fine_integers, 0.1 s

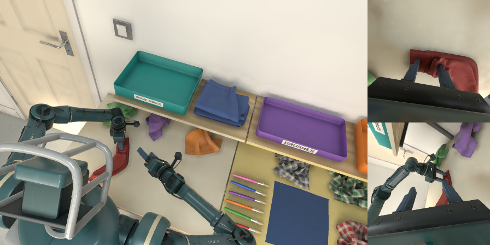R 418 -33 196, 52 81 -26, 38 -49 -78, 66. L 514 151 22, -7 -4 -100, -93 -36 8, 45. Base. Camera -83 -305 1167, 59 14 -80, 33 -94 7
41791,-3309,19613,-19190,-509,-8210,6580,51436,15111,2164,25357,-17362,-551,4501,0,0,0

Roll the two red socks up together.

41796,-3310,19609,-19190,-508,-8209,6580,51708,15245,2179,25380,-17365,-554,4800,2,-14,0
